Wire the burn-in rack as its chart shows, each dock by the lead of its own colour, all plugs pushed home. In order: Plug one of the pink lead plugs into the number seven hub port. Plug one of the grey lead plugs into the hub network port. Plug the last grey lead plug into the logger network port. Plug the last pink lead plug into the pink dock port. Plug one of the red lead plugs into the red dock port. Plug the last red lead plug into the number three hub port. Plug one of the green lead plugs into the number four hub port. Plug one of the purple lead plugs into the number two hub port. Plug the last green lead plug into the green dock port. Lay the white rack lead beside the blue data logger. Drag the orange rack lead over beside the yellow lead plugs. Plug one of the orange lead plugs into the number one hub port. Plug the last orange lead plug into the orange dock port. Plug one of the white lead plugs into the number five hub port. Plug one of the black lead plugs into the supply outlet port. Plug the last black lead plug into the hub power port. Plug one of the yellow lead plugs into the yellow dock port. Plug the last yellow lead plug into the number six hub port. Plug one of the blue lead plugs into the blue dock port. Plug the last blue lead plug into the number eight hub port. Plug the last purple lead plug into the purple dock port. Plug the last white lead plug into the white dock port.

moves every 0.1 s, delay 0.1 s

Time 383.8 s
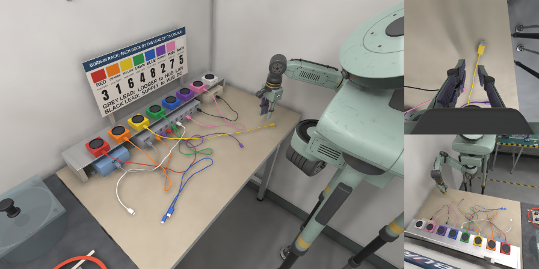C542 R577665469500600500545500410027e658619433

R510509503500505500500
hold
hold
hold
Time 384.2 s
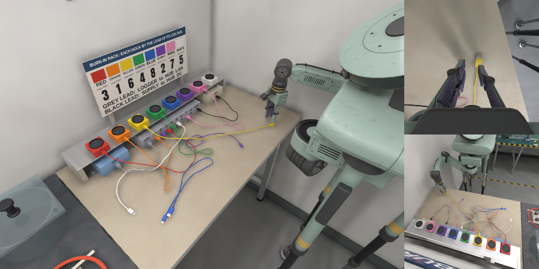C542 R582670471499600499536500407027e662622429

hold
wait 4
R500501498500501500500
R499502496500503500500
R498504494500504500500
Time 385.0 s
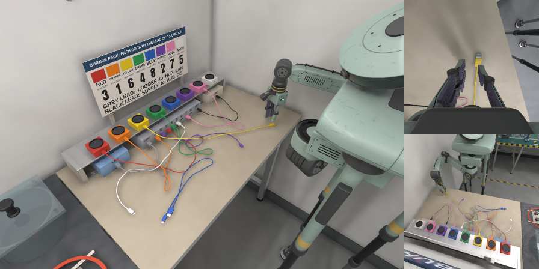C542 R582670470500600500535500406027e662622429

R497506492500504500500
R498508491500504500500e501497496
R498509492500504500500
R499511495500503500500
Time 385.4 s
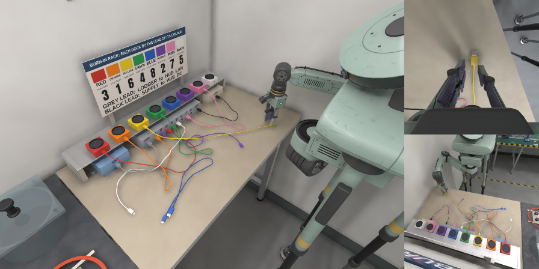C542 R581673467500600500529500404027e662621428

R499512498
R500510499
R500507499
hold
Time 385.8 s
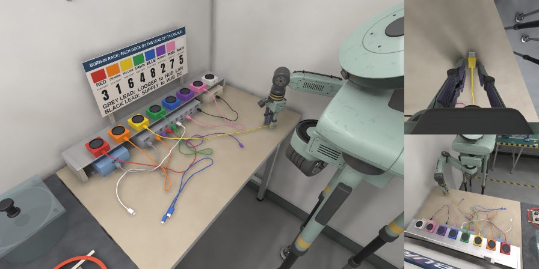C542 R581677466500600500528500404027e663622428

R500501500
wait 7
R500500500500500500481
hold
hold
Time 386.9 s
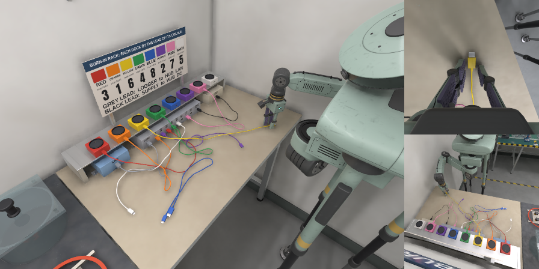C542 R581677466500600500528500404027e663623428

hold
hold
hold
hold
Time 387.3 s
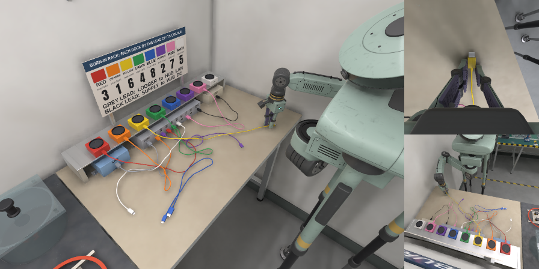C542 R581677466500600500528500404015e663623428

hold
hold
hold
R499491501500498500500
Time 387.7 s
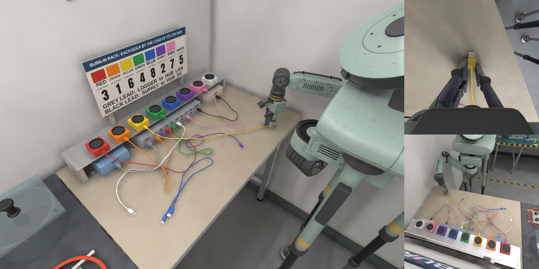C542 R581677466500600500528500404015e663623428

R497482501500496500500
R491476501500491499500
R485476500500486499500
R479480500500483500500
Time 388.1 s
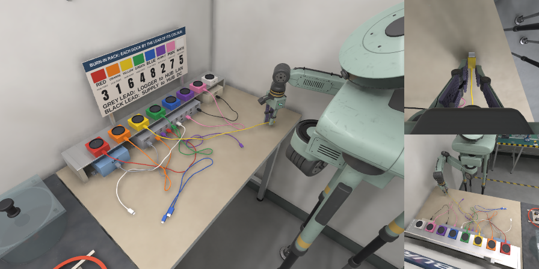C542 R579671466500600500534500406015e661621430

R476485501500482500500
R476489502500482500500e482495519
R477492501500482500500
R476492500500482501500
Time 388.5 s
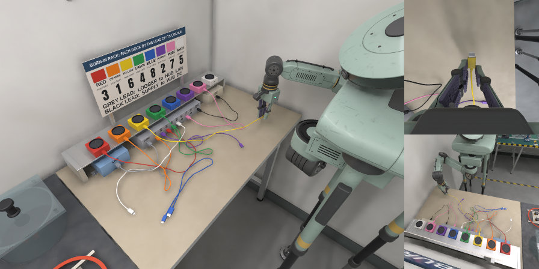C542 R571665466501600500554500416015e654618438

R475491500500482501500
R475491499500482500500
R476492498500482500500
R477494498500482500500
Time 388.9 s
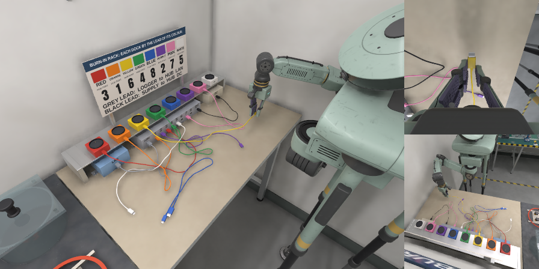C542 R559660466500600500577500436015e646617446

R476495498500481500500
R475496498500481500500e478497515
R475496498500482501500
R474496497500482501500
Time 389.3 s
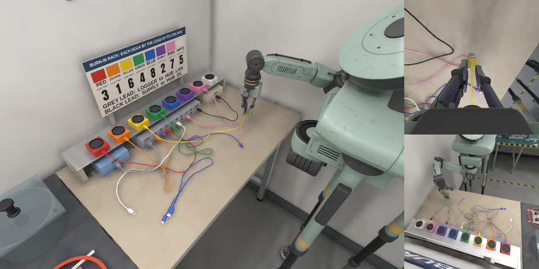C542 R549658466501600500591499459015e636617453

R473497495501482500500
R473499494501482500500
R473501493500482500500
R473503492500482501500
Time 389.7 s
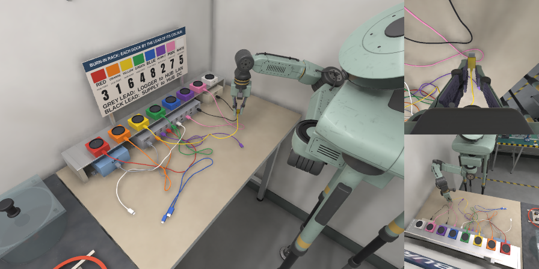C542 R538657464500600500599500485015e625617460

R472504491500482501500
R471503491500482500500
R471502492500482500500e470500508
R472502492500482500500
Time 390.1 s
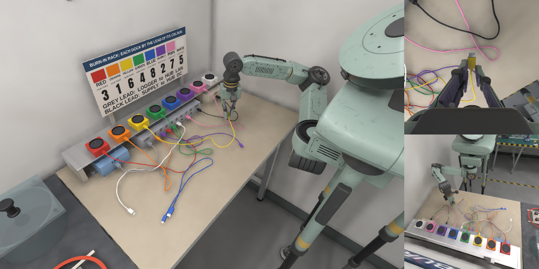C542 R526658461500600500599500511015e614619465

R472502492500482501500
R471503492500482501500
R470504493500482500500
R470505494500482500500
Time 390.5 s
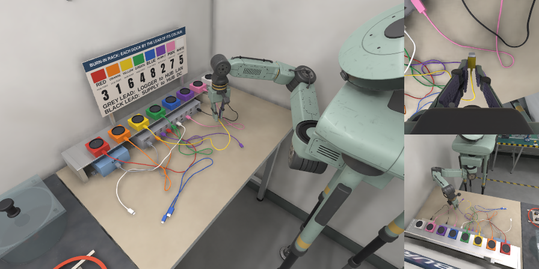C542 R515659458500600500594500534015e601620468

R469508496501482501500e470503503
R468512499501482501500
R467515503500482501500
R467516507500484500500
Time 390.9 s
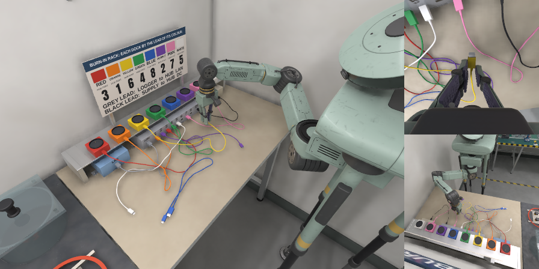C542 R501662456500600500580500560015e587622470

R468516510500487500500
R469516514501491501500e475508498
R472517518501494501500
R478511518
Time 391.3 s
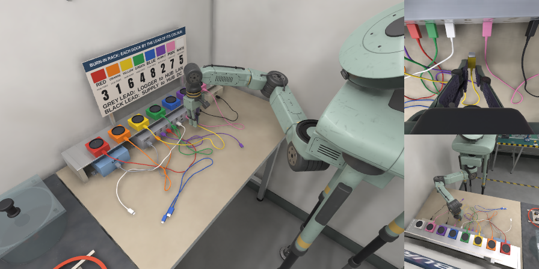C542 R487669460501600500566500575015e575627470

R485505514
R492501508
R495500505
R496500503
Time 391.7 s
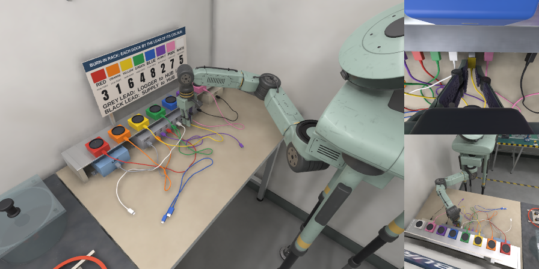C542 R480673466500600500565500576015e569629469

R497500502
hold
hold
hold
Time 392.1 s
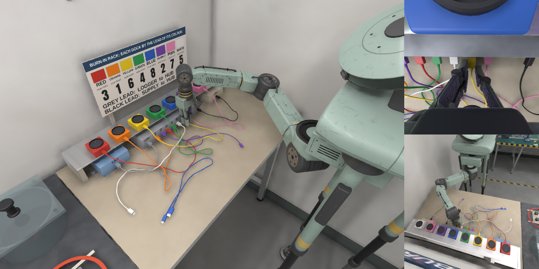C542 R479673467500600500565500576015e568629469

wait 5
R499500500
hold
R498500500
hold
R499501500
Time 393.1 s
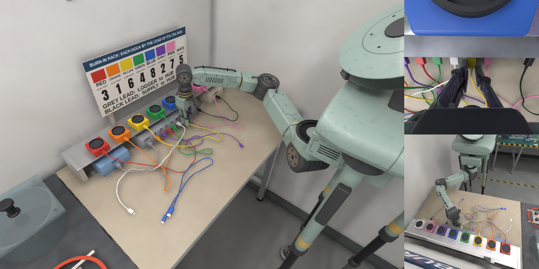C542 R479673467500600500565500576015e567629468

R498501501
hold
R498501501
R498501501
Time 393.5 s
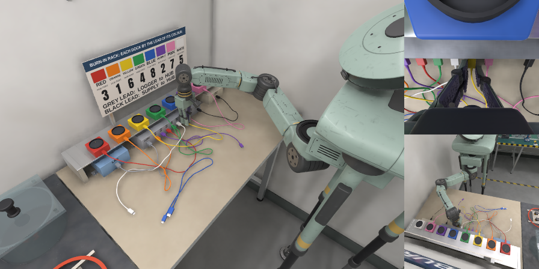C542 R478673467500600500565500576015e567629468

R497501501
hold
hold
hold
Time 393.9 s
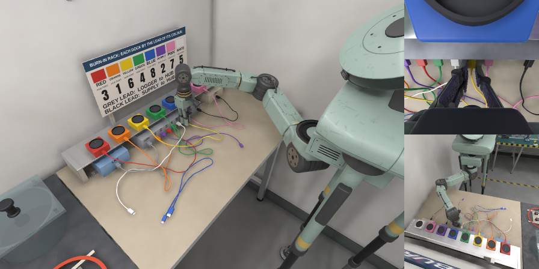C542 R478672467501600500565499576015e566629468

hold
hold
hold
hold
R498501501
R498501502
hold
R498501503
hold
hold
R498502502
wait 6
R497501503
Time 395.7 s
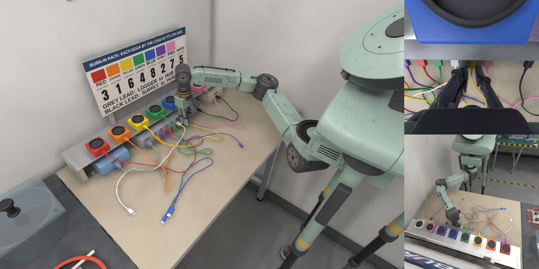C542 R478672467500600500565500576015e566629468

R496501503
R495501504
hold
R497501503
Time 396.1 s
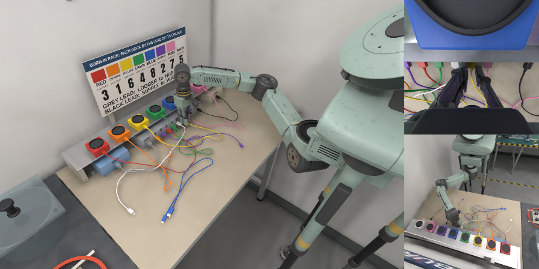C542 R477672468501600500565500576015e565629468

hold
hold
R497501503e499497499
R496502504
R495502505
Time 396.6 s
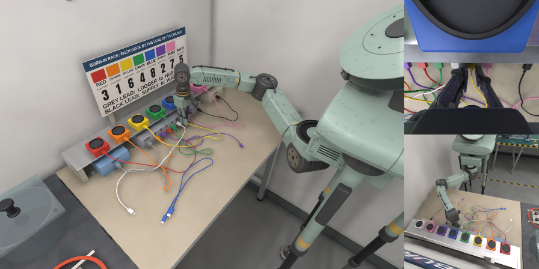C542 R477672468501600500565500576015e565628468

R494502506
hold
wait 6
R495502504
R497502503
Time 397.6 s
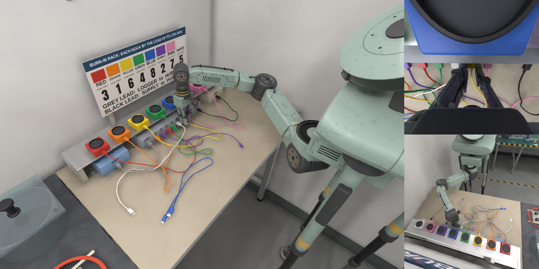C542 R477672468502600499564499577015e564628467

R498502502
R499502501
R500502500
R501502499
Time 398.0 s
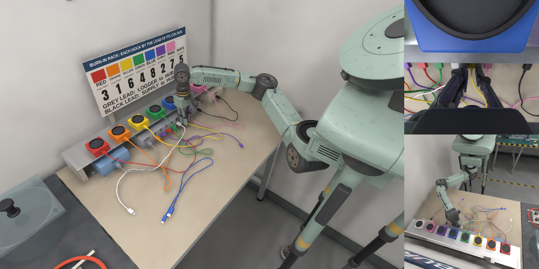C542 R477672468501600500565499576015e565628468

hold
hold
R501501499
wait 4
R501501499499500499514
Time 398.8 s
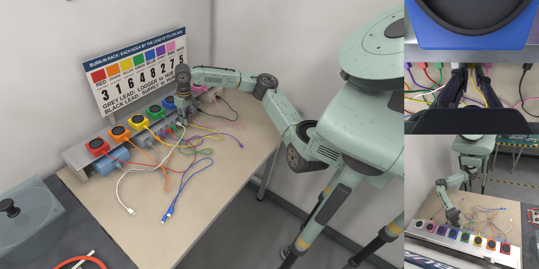C542 R477673468500600501565500576015e566628468

R501501499499500499507
hold
hold
hold
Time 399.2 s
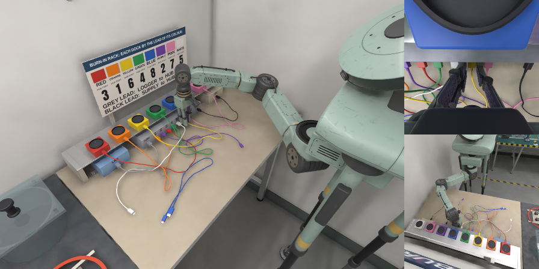C542 R477673468500600500565500576022e566629468

hold
R502488499
R504475496500499500500
R505465484500495500500e502480496
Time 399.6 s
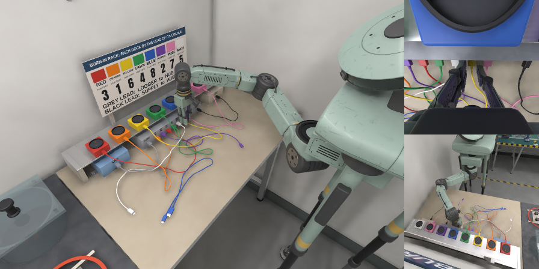C542 R478670467500600500565500576022e566628468

R507466470500490500500
R509474461500485500500e503484496
R511484457500482500500e507480495
R512489455500481500500e507481496
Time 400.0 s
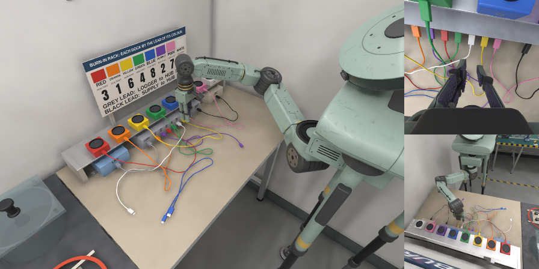C542 R481657454500600500551500586022e567620466

R512489456500482500500
R510491457499482499500
R507493456499481499497e492496496
R504496457499482499500
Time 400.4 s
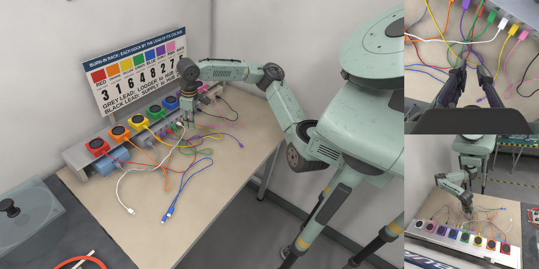C542 R485653436500600501526499596022e568615465

R501498456499482500500
R496503460499482500500
R493507462499481500500e476502492
R491508462500481499500
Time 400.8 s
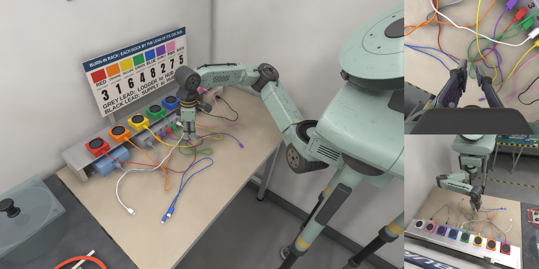C542 R485653418500600500500500600019e561614463

R491506460500481500500
R489506461499482500500
R488506461499482500500e471503486
R488506461500482500500
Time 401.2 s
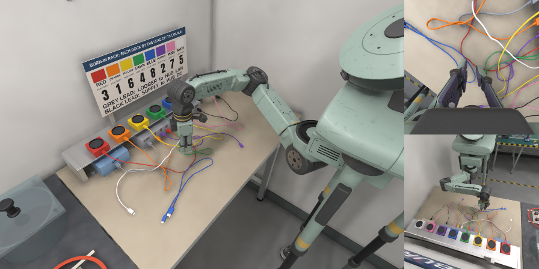C542 R481655404500600500476500597019e550616458

R489504460500482501500
R489503460500482500500
R489503460499481500500e472500478
R489503460499481500500
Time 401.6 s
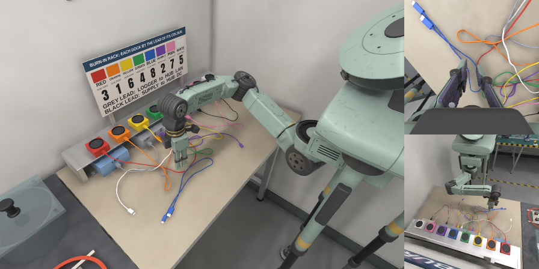C542 R475657385501600501448500585019e537617450

R491503461500482501500
R491503462500482501500
R490505462500482500500
R490507462499482500500e477504474
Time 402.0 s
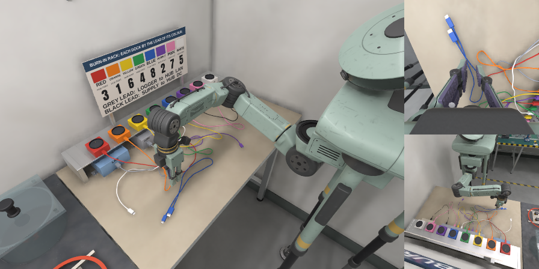C542 R471659369500600501427500568019e525617440

R491511461499482501500
R492517461500482501500
R493522462500482500500
R494520468500486500500e485510478
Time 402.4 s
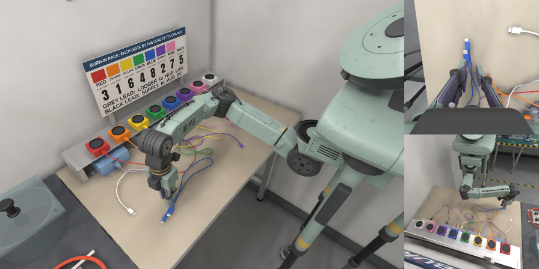C542 R467664352500600501412500547019e515620429

R496516477499490501500
R498508489499495501500
hold
hold
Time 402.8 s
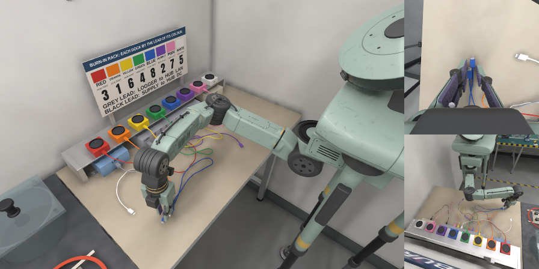C542 R465670344500600500406500535019e510624421

hold
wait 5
R499504497500499500500
R497508494500498500500
R496512492500498500500
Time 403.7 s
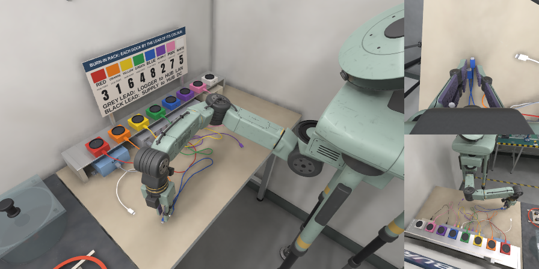C542 R465670344500600500406500535019e510624421

R497515492500498500500
R498514495
R499510498500499500500
R500505500
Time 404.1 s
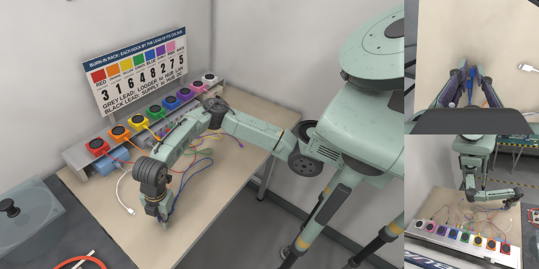C542 R464676341500600500405500532019e508627419

hold
R500500500
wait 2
R500500501
R501500503
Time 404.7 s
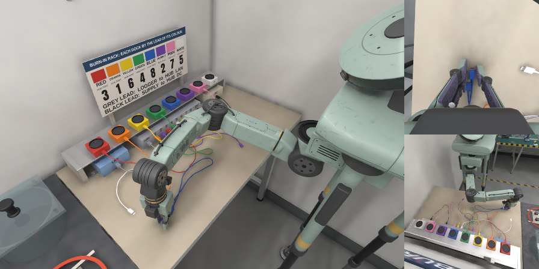C542 R464678341500600500405500532019e508628419

R501501505e503496505
R502501507
R502500508
R502500508
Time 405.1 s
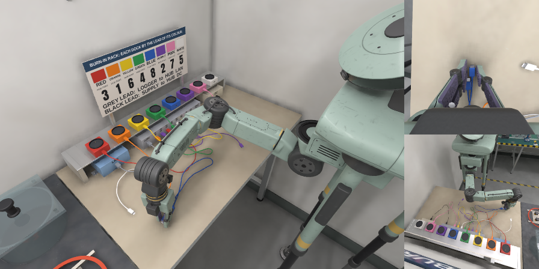C542 R465678343500600500405500532019e509627421

R503500508
R503500509
R502500507
R500500504
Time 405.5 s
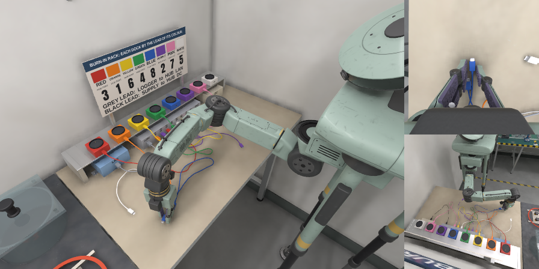C542 R466678346500600500405500532019e510628424

R500500502
hold
hold
hold
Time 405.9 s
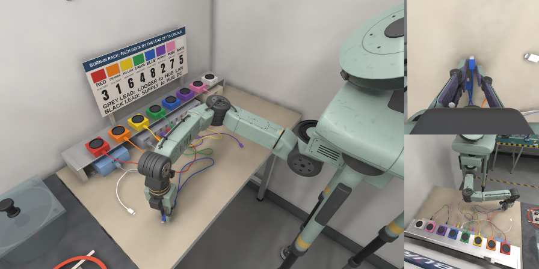C542 R466678347500600500405500532019e511628425

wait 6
R501500501
R501500502
R501499502
hold
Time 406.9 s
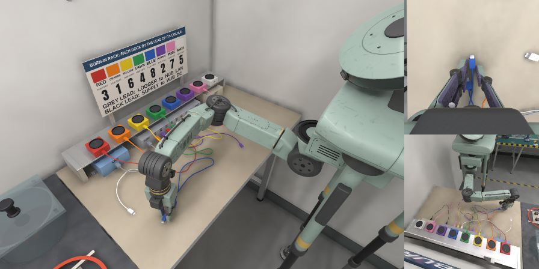C542 R466678348500600500405500532019e511628426

R500500501
hold
hold
hold
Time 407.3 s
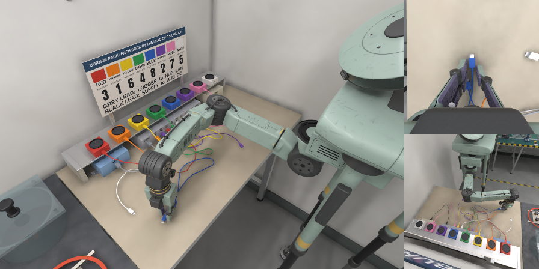C542 R466678348500600500405500532019e511628426

hold
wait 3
R500500500500500500487
hold
hold
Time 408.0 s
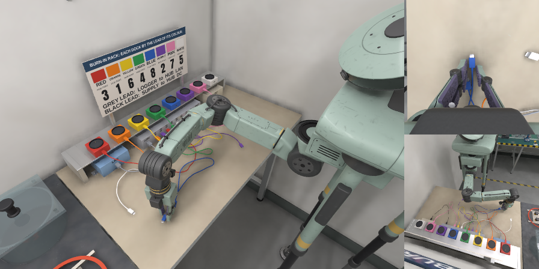C542 R466678348500600500405500532018e511628426

hold
hold
hold
hold
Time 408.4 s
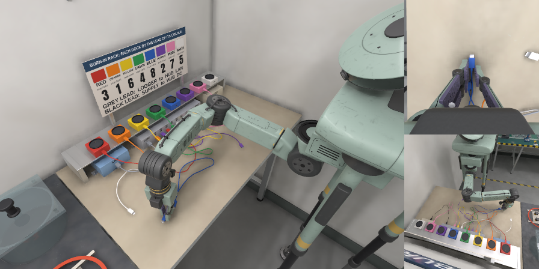C542 R466678348500600500405500532012e511628426

hold
R500489501500501500500
R500478503500502500500
R502469509500505500500
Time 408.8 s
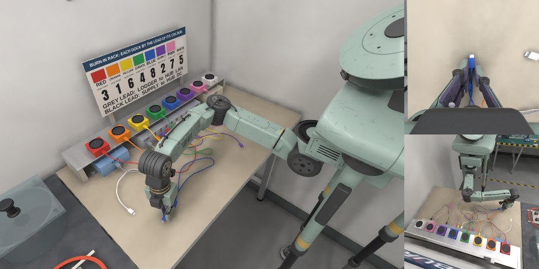C542 R466676348500600500405500532011e511627426

R504466517500509500500e511480509
R506469526500513500500
R509473533500517500500
R511477536500518499500
